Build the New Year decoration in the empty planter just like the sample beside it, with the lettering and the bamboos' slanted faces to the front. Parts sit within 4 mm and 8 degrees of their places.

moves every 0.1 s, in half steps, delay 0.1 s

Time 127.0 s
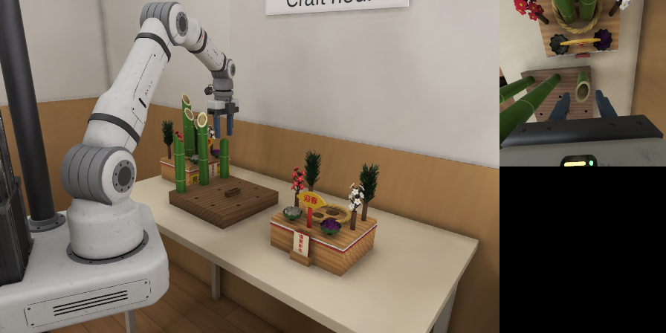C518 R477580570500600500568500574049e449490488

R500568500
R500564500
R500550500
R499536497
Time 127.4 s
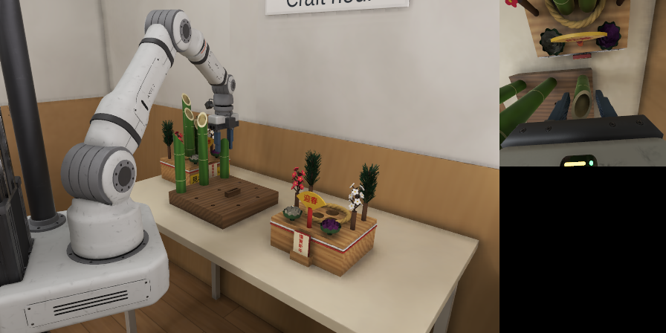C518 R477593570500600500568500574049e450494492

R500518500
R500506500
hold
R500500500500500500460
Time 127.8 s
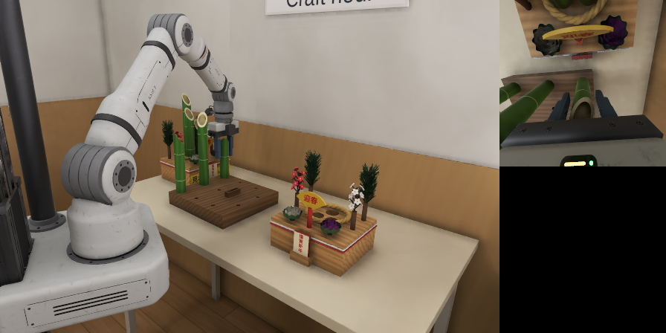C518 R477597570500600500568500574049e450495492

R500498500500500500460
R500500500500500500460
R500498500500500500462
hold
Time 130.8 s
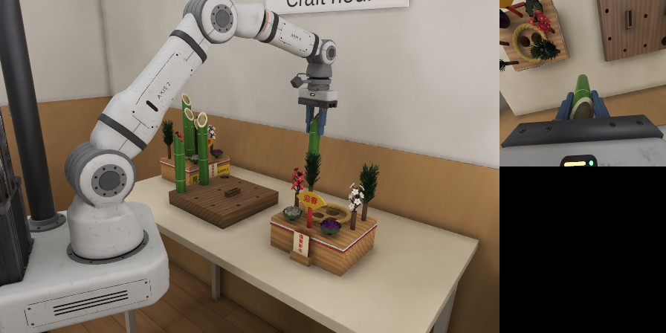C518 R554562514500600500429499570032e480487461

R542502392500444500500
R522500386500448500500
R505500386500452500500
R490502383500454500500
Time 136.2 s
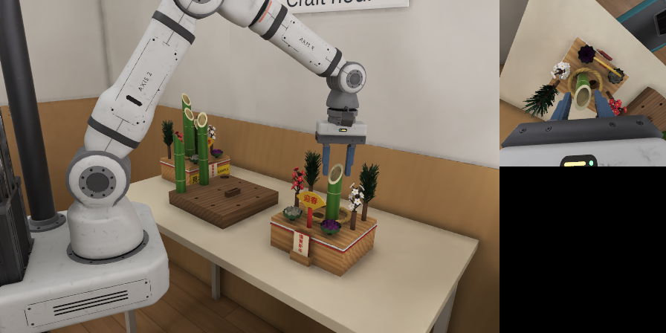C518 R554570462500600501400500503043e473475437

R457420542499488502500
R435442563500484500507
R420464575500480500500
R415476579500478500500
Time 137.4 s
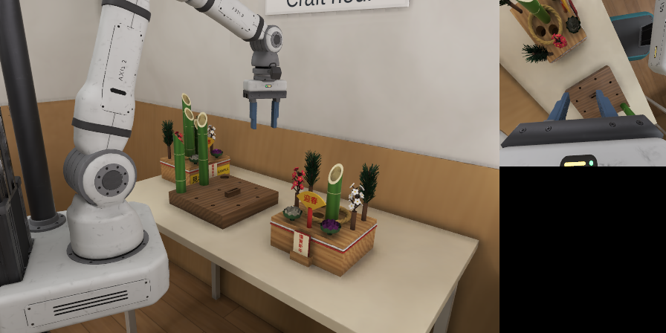C518 R506554504501600499407500462050e444466442

R396498560502478501500
R396496557502478501500
R393496554500478500500
R393498551500478500500
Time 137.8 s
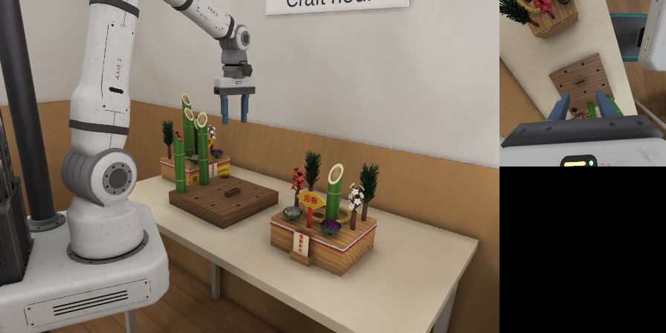C518 R484554516501600500414500448050e437465442

R391498550501478503500
R390498547501478503500
R390502544502478501500
R390508544500478500500
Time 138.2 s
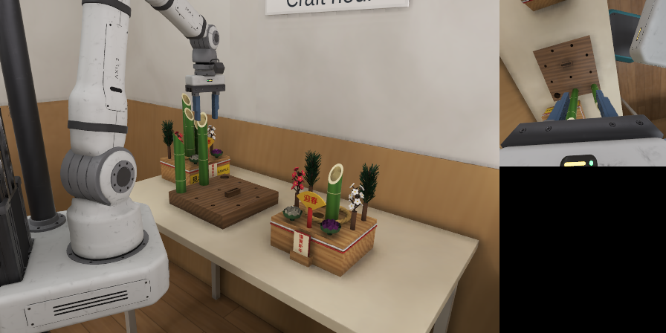C518 R462554526501600500423500436050e433465443

R395520543500480500500
R410534538501482503500
R443544523501488503500
R475542510
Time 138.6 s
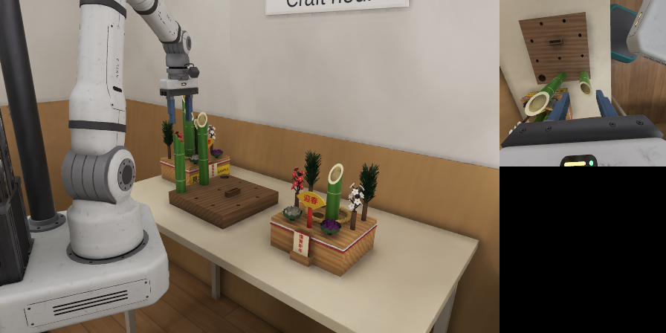C518 R444559533500600500432500427050e430466448

R495528504
hold
hold
R501500498
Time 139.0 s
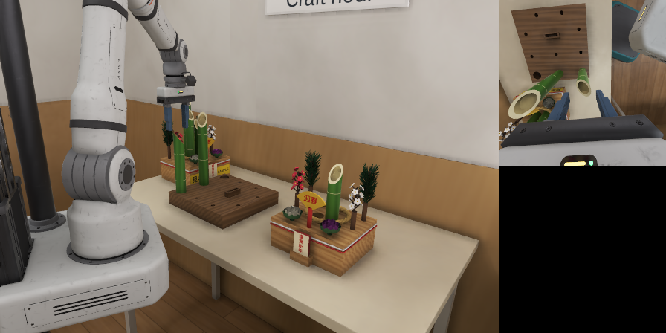C518 R443563533500600500432500427050e430466450

hold
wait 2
R501514498
R502532497
R502552497
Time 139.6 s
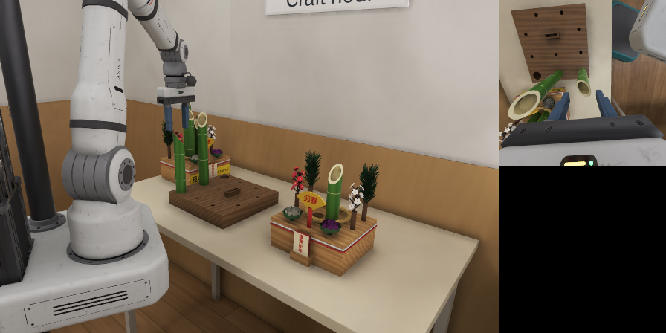C518 R443565533500600500432500427050e430466451

R501564498
R501568498
R500564500
R500550500
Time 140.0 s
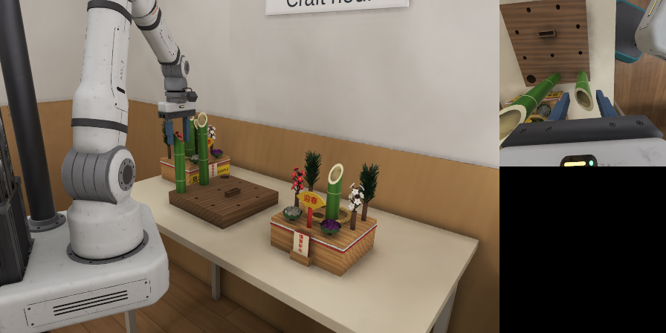C518 R444578533500600500432500427050e431468457

R498536499
R498520499
hold
hold
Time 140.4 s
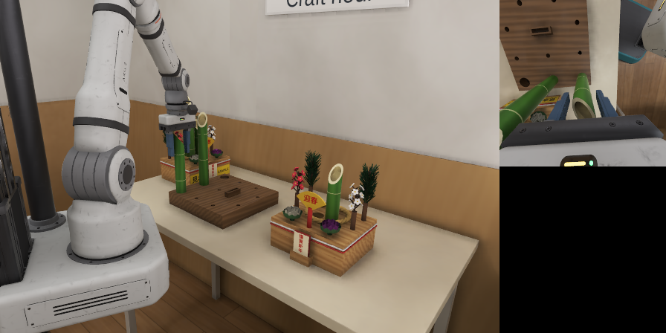C518 R444584533500600500432500427050e432470460

R500498500500500500460
R500498500500500500460
R500500500500500500460
R500500500500500500460
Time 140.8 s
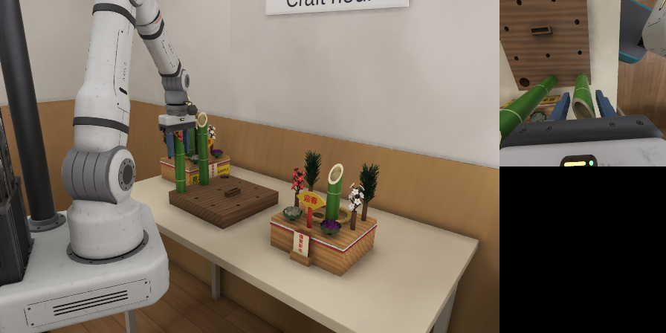C518 R444584533500600500432500427040e432469460

R500500500500500500460
hold
hold
hold
hold
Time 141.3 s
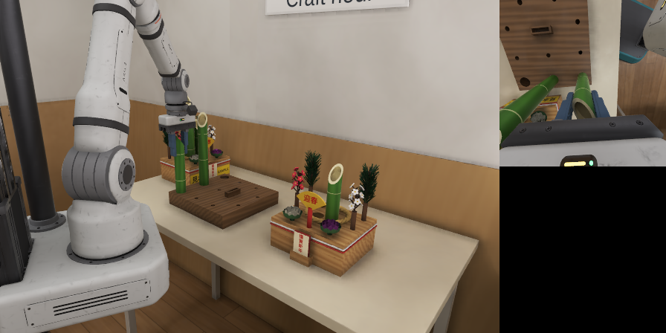C518 R444584533500600501432501427032e432469460

hold
R500478500
R500456500
R500434500
R502424497500502500500
R513410491500510500500
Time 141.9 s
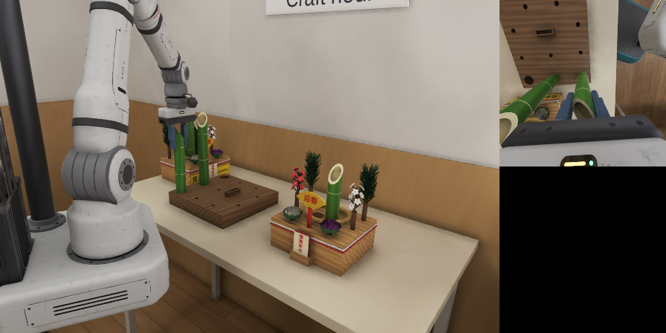C518 R444575533500600500432500427032e431467454

R527402484500520500500
R546406475500534500500
R560416464500546500500
R572428456498556499500
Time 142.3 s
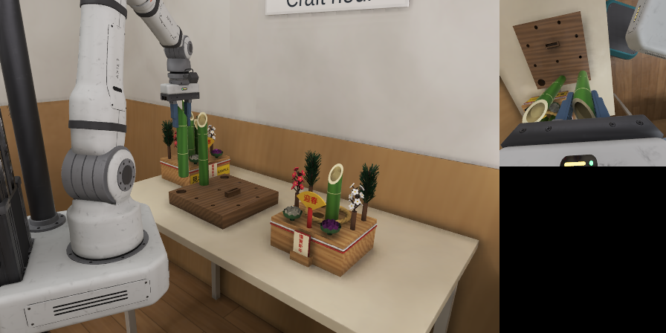C518 R450556529500600500420500440032e431464443

R580436451498562499500
R586446450498564499500
R587454448500566500500
R587458448499568497500
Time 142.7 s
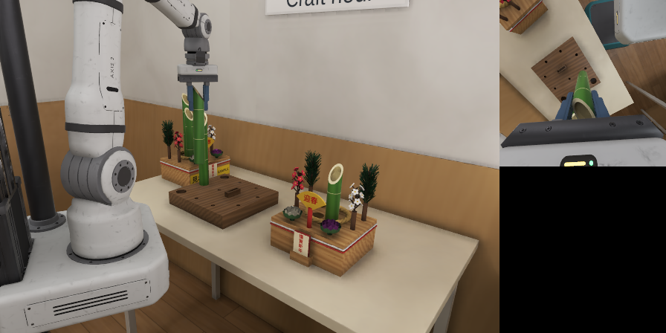C518 R466544519499600500402499478032e431463435

R587462448499568497500
R587466448498566499500
R588468446500566500500
R588470446498566499500
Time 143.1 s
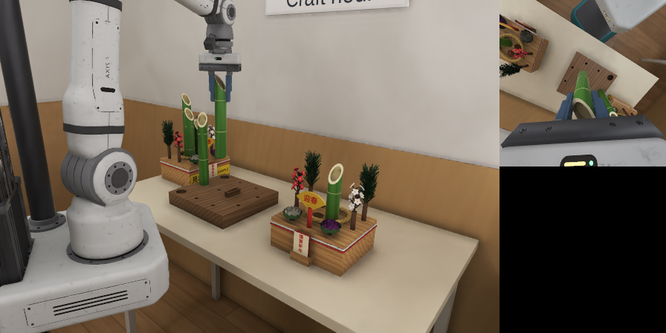C518 R484536508500600500403499526032e433463432

R587472448498568499500
R587474448498568499500
R587476448498566499500
R588478446498566499500
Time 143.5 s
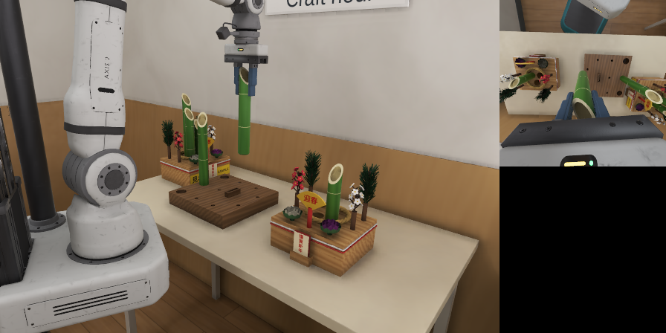C518 R502530497500600500426500567032e437463433

R587482448499566497500
R587484448499566497500
R585486447500566500500
R588492446500566500500
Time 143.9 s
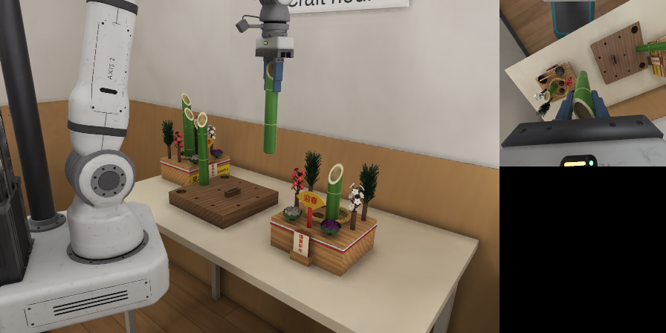C518 R519527486500600500464500593032e444465435

R588500446498566499500
R585516447498566499500
R581534449498564499500
R571562457498554499500
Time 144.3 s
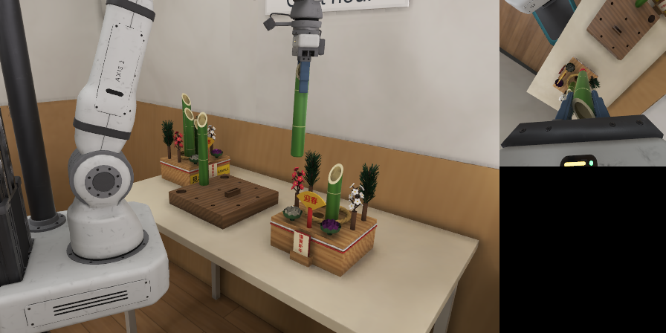C518 R537528476499600500510500599032e455468436

R553584467498542499500
R532598480501526498500
R514600490501512498500
R502586497
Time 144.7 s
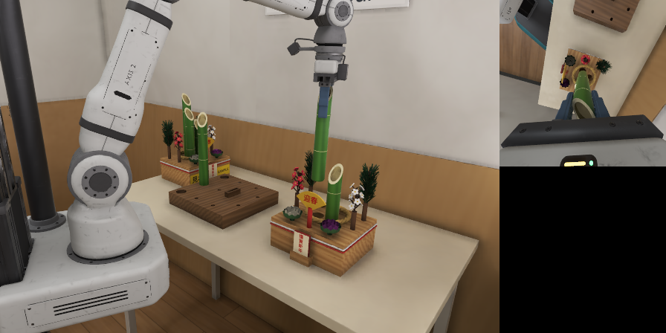C518 R547545470500600500536500593032e463470437

R500564500
R497538501500500500500
R498522499
R499510502
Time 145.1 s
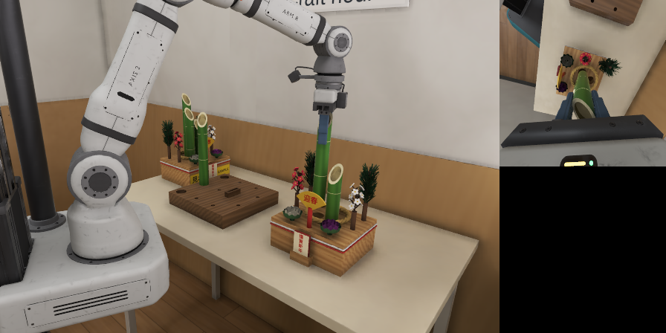C518 R547557469500600500537500593032e465471438

hold
R500498500
hold
hold
hold
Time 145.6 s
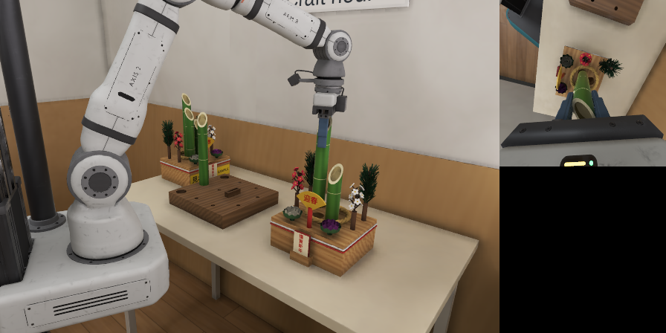C518 R547558469500600500537500593032e465471438

R500514500
R499528497
R500532496
R499526497
R498524499
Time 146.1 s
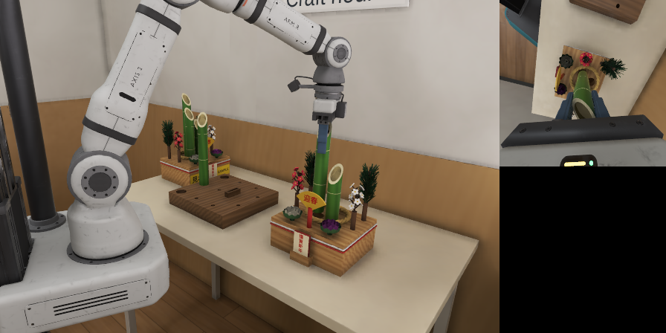C518 R547563469500600500537500593032e466472438

R500524500
R500534500
R500542500
R500542500
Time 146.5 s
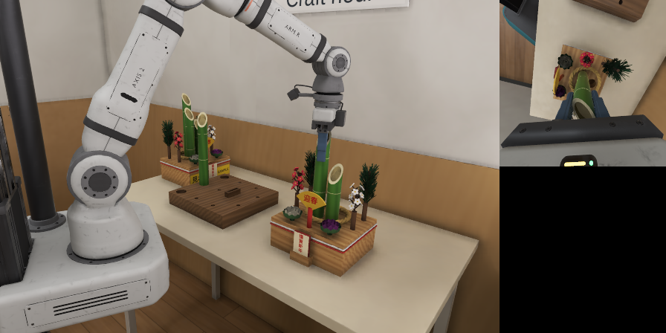C518 R547569469500600500537500593032e469473439

R500534500
R498520499
hold
hold
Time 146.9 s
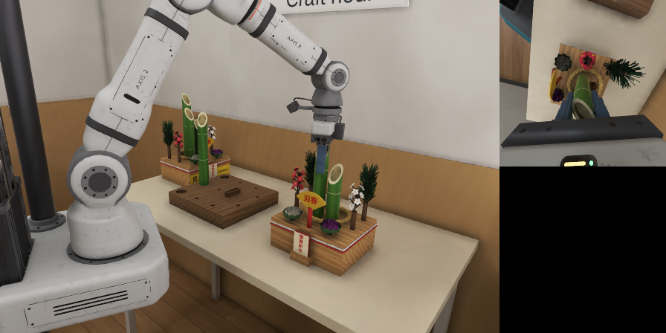C518 R547575469500600500537500593032e470474440

hold
hold
hold
R500502500500500500510
hold
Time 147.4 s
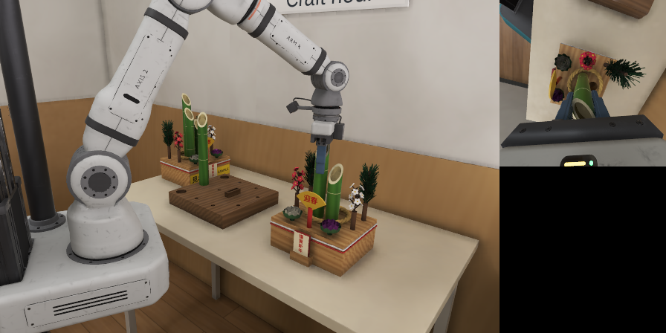C518 R547575469500600500537500593032e470474440

hold
hold
hold
hold
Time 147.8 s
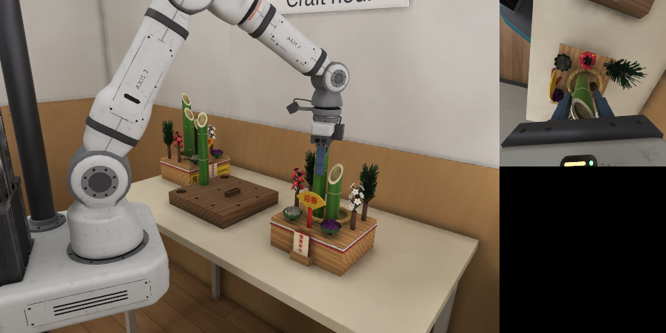C518 R547575469500600500537500593042e470474440

hold
R500500500
hold
hold
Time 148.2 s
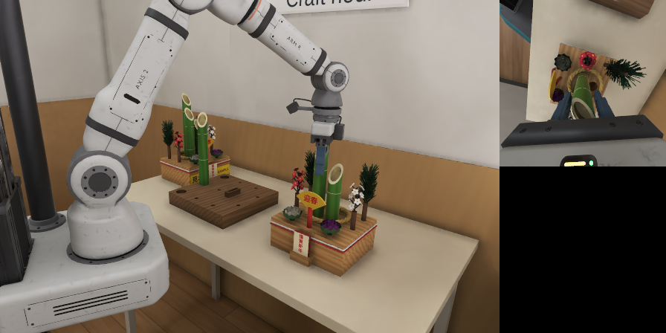C518 R547575469500600500537500593042e470474440

hold
hold
R500478500
R500452500
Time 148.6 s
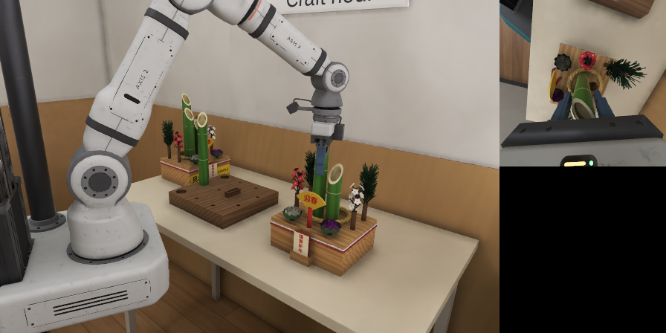C518 R547574469500600500537500593042e470474439

R500424500
R499412502
R495402508500498500500
R487404520500496500500
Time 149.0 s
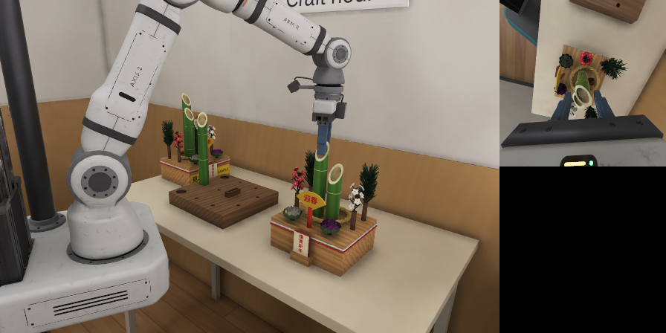C518 R547557469500600500536500593042e464471438

R469420546500492500500
R450440573499486502508
R438462591499482502500
R435476596500482500500
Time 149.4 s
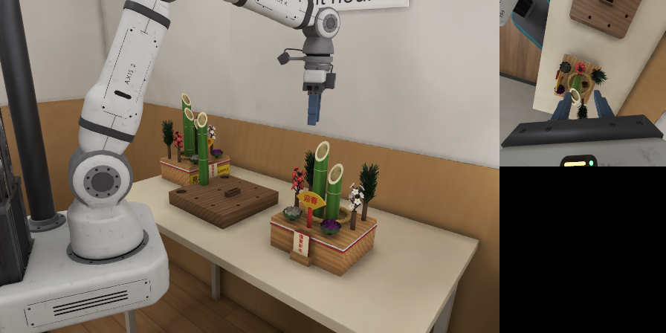C518 R538544482500600500528500596050e458469440

R432488597500482500500
R430494598502480501500
R428496596502480501500
R426498593502480501500
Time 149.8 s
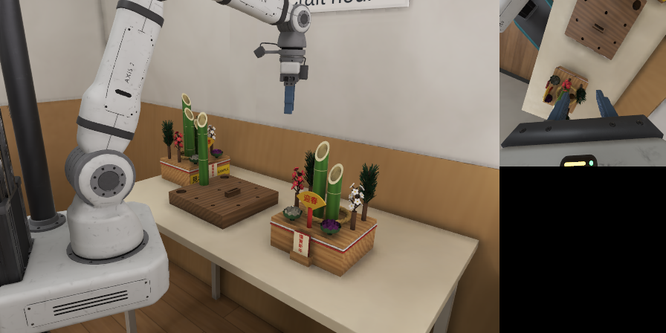C518 R524542502500600500515500599050e453469445

R421498589500480500500
R418498586500482500500
R414496581500482500500
R411496579502480501500
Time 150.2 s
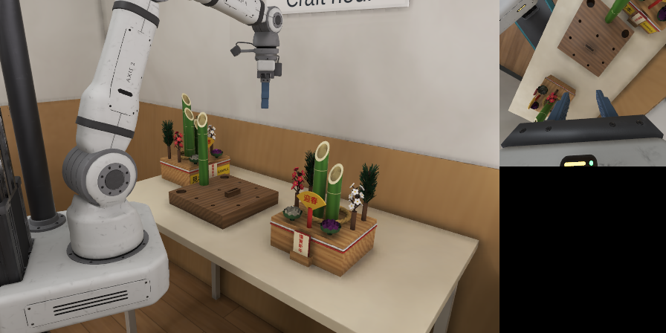C518 R507542520501600499502501600050e448469450

R407496574502480501500
R404496570502480501500
R401496568500480500500
R400498565500480500500
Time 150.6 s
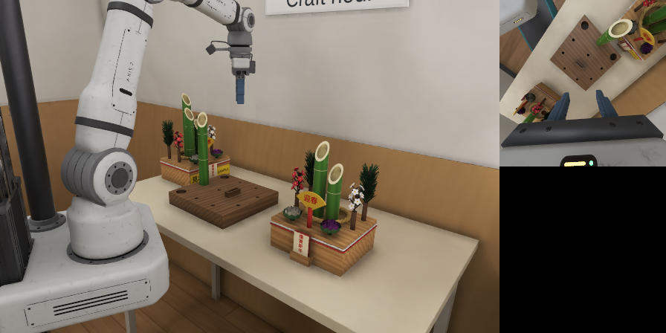C518 R488541534501600500487500599050e443469454

R399504564501482503500
R401508561501482503500
R406520559502482501500
R418534552500484500500
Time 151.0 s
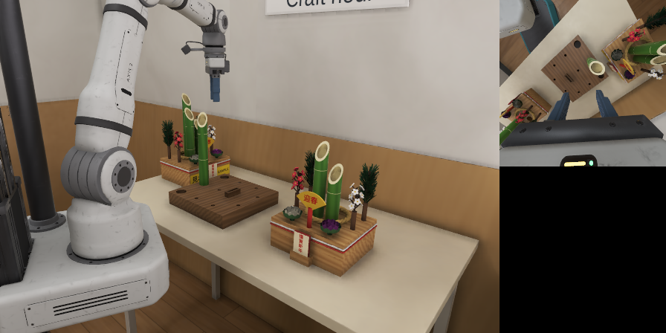C518 R468543547500600500475500597050e438470460

R448542531500490500500
R478542512
R496528502
hold
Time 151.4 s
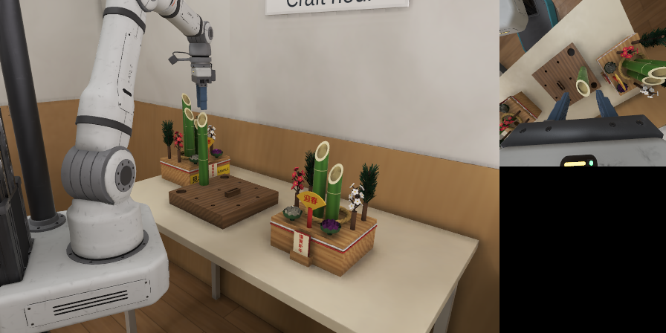C518 R461551551501600500470501595050e437472464

hold
hold
hold
hold
R499514497
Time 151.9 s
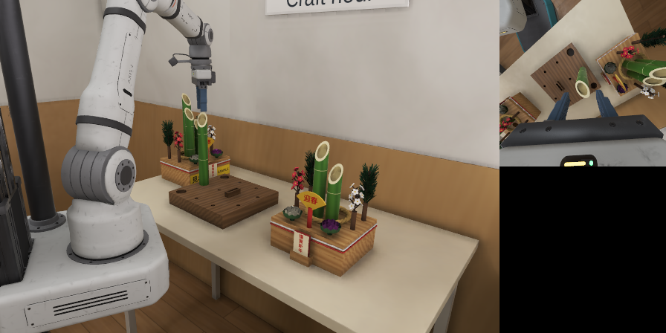C518 R461551551500600500470500595050e437472464

R499532497
R501552498
R500564500
R500566500
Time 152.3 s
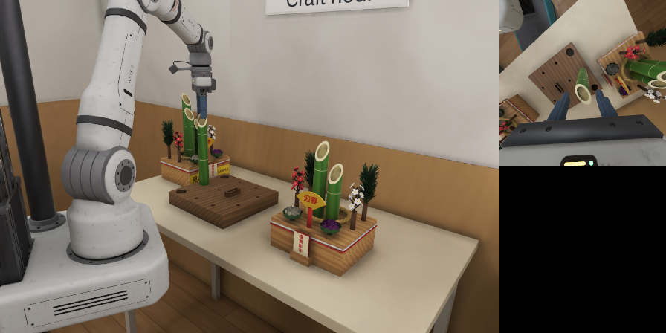C518 R461560551500600500470500595050e437473466

R500562500
R500548500
R500536500
R498518499
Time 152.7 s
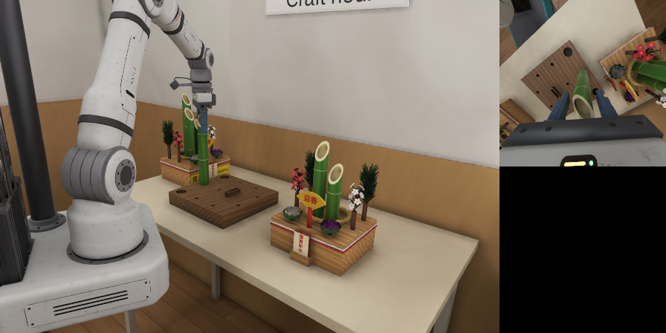C518 R461570551500600500470500595050e438475470

R499506497
hold
R500498500500500500460
R500498500500500500460
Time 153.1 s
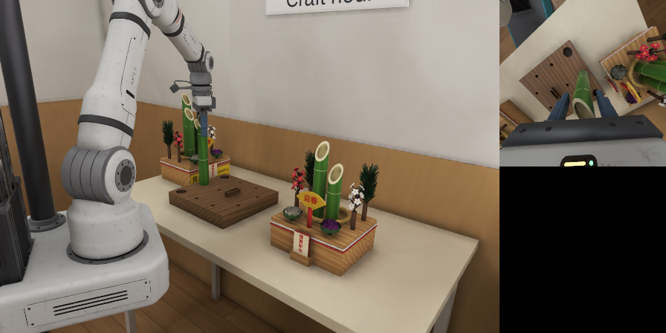C518 R461571551500600500470500595050e438475470

R500500500500500500460
R500500500500500500460
R500500500500500500463
hold
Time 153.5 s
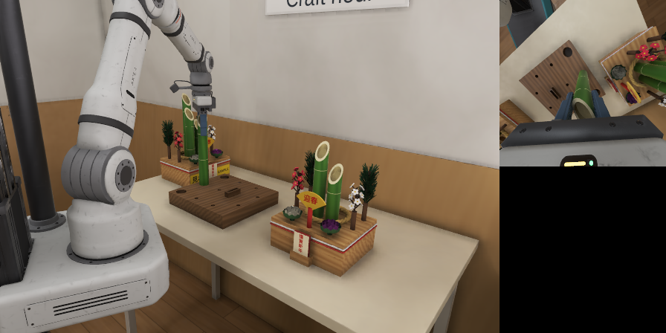C518 R461571551500600500470500595033e438475470

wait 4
R500478500
R500454500
R502430501
R506420499
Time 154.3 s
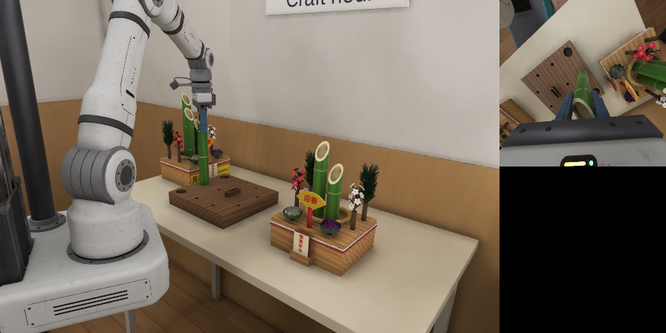C518 R461565551500600500470500595032e438473467

R524410496500504500500
R547404489500508500500
R572412483500510500500
R585424480500512500500
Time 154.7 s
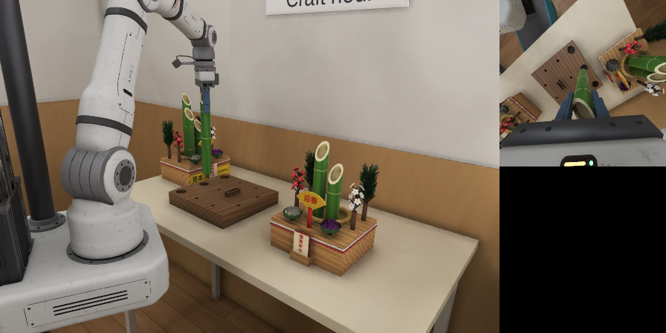C518 R467547549500600500474500596032e439472463

R595436477500514500500
R600444475500514500500
R606452474500514500500
R609456473500516500500
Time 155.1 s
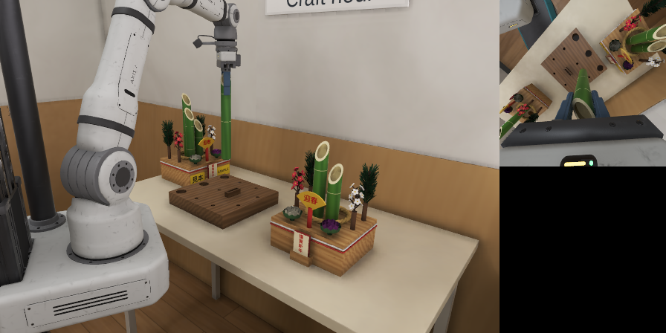C518 R486534545500600500483500598032e446473462

R609462473500516500500
R609464473501516498500
R608466471499516497500
R608466466498516499500
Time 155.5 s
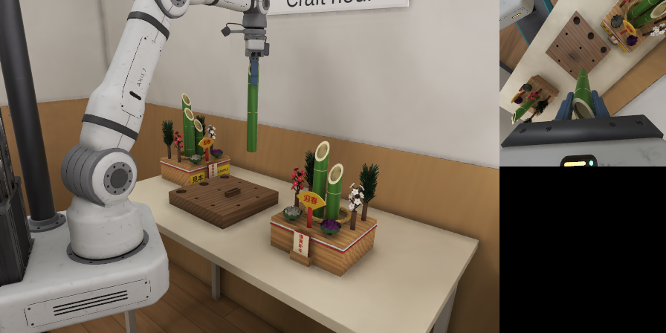C518 R509527539500600500494500600032e456477464

R608466463500518500500
R605466460500518500500
R602464453501518498500
R598464445501516498500
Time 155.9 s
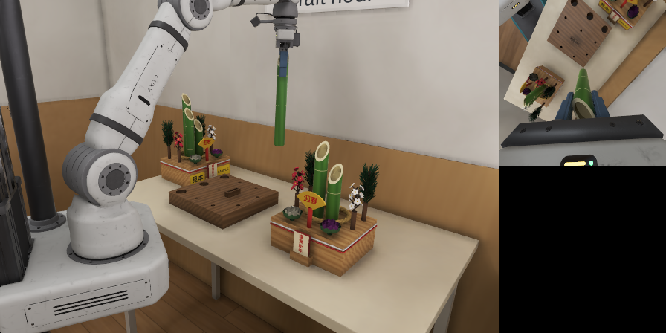C518 R530519531500600500506500600032e470484467

R592464435500516500500
R584464425498518499500
R574464416498518499500
R558464407500516500500
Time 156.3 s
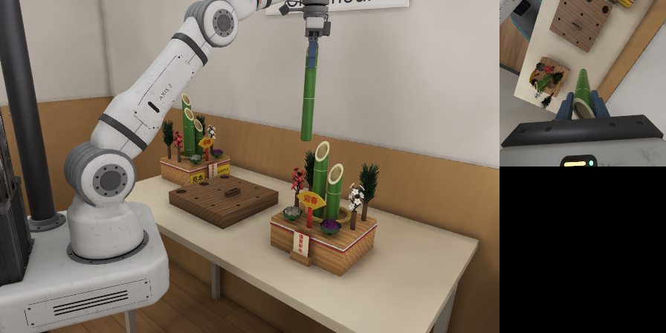C518 R549512518500600500518500598032e483492465

R540468395500514500500
R525474388500514500500
R512484383498514499500
R508500385500514500500
